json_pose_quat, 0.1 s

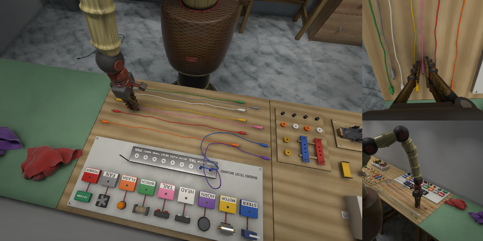R 479 -219 19, 0 0 -100, 100 0 0, 11. Base. Camera 817 70 680, -41 -9 -91, -18 98 -1
{"arm": {"position": [0.479, -0.219, 0.019], "rotation": [0.001, -0.708, -0.706, 0.001], "gripper": 0.011}, "base": [0.000, 0.000, 0.000]}

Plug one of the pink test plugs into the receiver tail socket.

{"arm": {"position": [0.480, -0.218, 0.025], "rotation": [0.002, -0.708, -0.706, 0.002], "gripper": 0.000}}
